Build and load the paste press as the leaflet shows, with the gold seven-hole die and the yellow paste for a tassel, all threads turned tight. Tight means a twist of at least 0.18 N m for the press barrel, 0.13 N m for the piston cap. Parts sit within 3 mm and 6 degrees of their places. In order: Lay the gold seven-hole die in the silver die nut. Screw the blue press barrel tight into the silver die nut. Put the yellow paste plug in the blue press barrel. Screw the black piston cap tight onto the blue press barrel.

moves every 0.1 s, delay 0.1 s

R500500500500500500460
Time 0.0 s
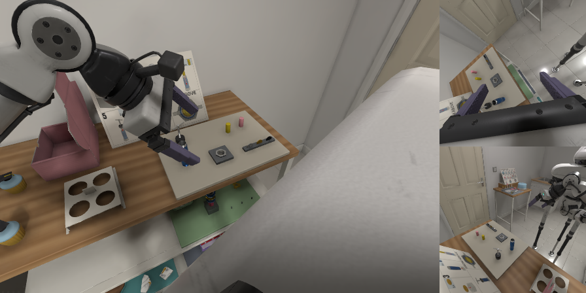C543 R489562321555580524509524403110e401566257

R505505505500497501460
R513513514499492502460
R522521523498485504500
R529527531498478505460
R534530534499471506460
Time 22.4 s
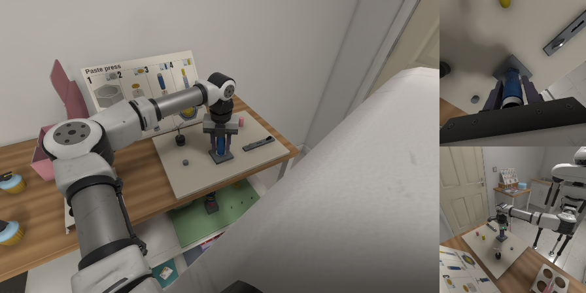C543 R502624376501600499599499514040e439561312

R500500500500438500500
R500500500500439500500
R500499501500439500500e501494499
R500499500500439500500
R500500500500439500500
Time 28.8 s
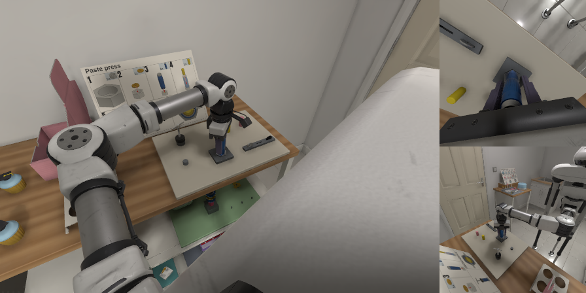C543 R502624376501600499483499402039e439566313

R500500500500439500500
R500501500500438500500
R500500500500438500500
R499499500500439500500
R500500500500439500500
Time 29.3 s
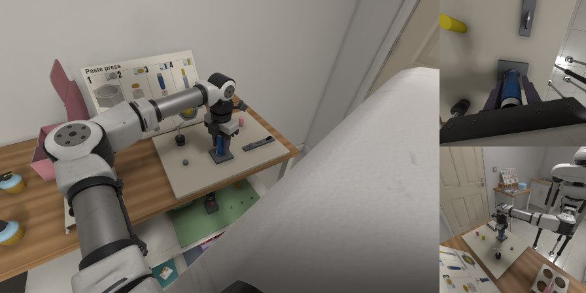C543 R502624376501600499580499441039e439563312

R500500500500438500500
R500500500500438500500
R500500500500439499500
R500500500500439499500
R500499500500439500500
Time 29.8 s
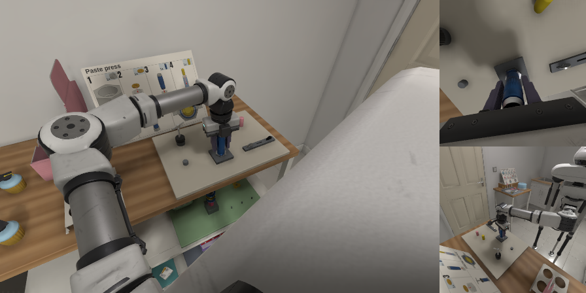C543 R502624376501600499584499555039e440558311

R500499501500439500500
R500500500500439500500
R499500500499438500500
R500500500500442499500
R500500500500463500500
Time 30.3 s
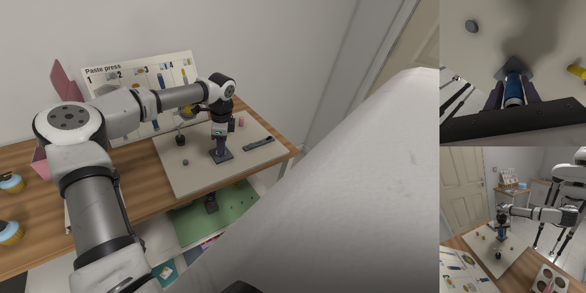C543 R502624376501600499489501599039e442552311

R500500500500486500500
hold
hold
R500500500500500500461
R500500500500501500500
R500500500500504500500
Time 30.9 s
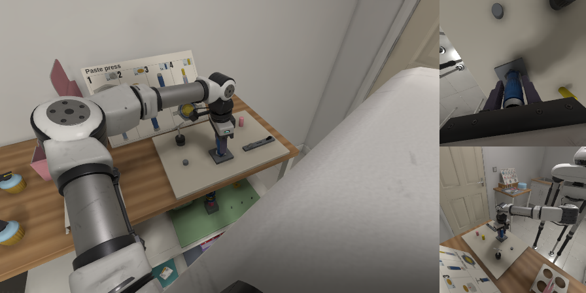C543 R502624376501600499467501594039e442551311

R500500500500509500500
R500500500500527500500
R500500500500545500500
R500500499500554500500
R501500499500556500500
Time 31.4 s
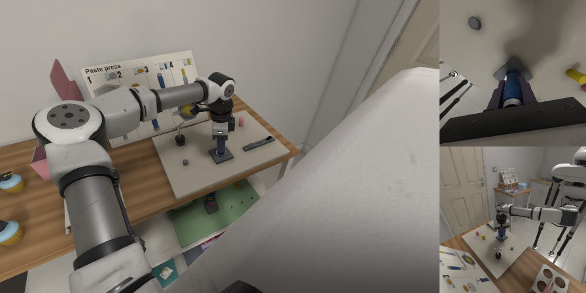C543 R502624376501600499513501599029e441553311

R501501499500556500500
R501501499499557500500
R501501498499557500500
R501501498500556500500
R500501498500556500500e497512501
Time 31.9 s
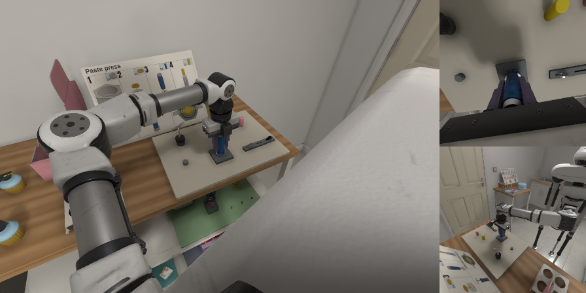C543 R502624377501600500591499541029e440558312

R500501498499557500500
R500501498499557500500
R500501498499556501500
R500501498499556501500
R500501498499556500500
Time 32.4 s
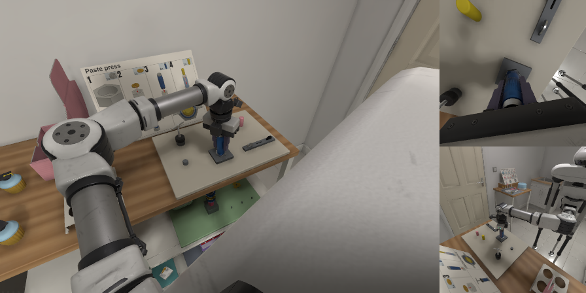C543 R502624377501600500583499444029e439563312

R500501498499556500500
R500501498499557500500
R500501498499557501500
R500501498499556501500
R500501498499556500500
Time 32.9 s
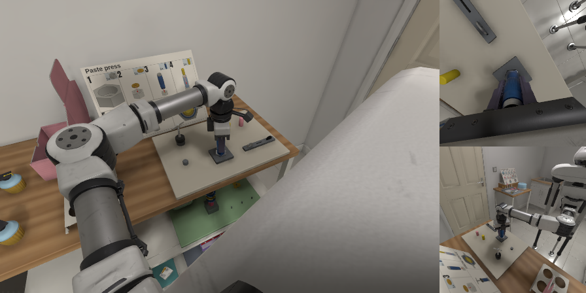C543 R502624377501600500496500400029e438566312

R500501499499557500500
R500501499499557500500
R500501499500556500500
R500501499500556500500
R500501499500556500500
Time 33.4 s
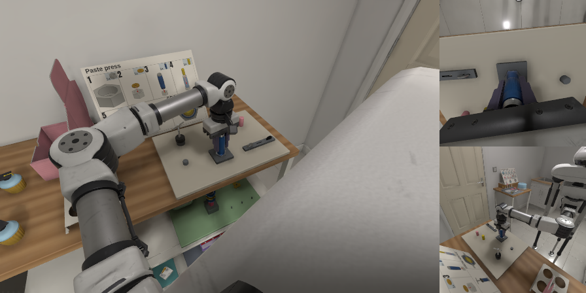C543 R502624377501600500413501450029e438568313

R500501499499556500500
R500501499500557500500
R501501499500557500500
R501501499500553500500
R501501499499534500500
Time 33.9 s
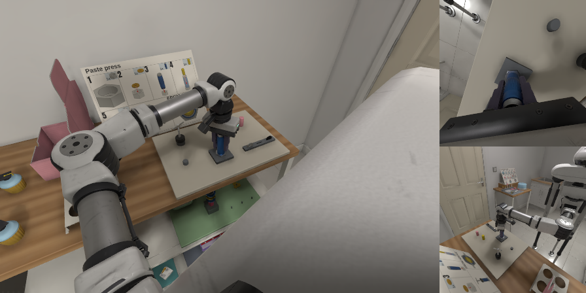C543 R502624377501600500412501547029e438570313

hold
hold
R501501499500500500500
hold
hold
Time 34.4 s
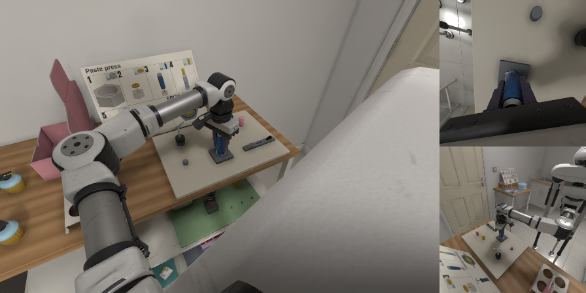C543 R502624377501600500423501564029e438570313

R501501499499499499510
R501501499499496499500
R501501499499478500500e500503500
R500500500500458500500
R500500500500447500500
